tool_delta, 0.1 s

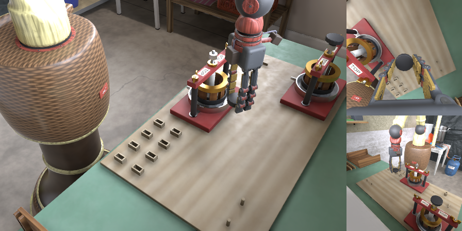R 175 578 680, 0 100 -1, 39 -1 -92, 52. Camera 1530, 0 69 73, 100 0 0

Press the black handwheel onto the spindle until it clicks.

R506453474501499498490
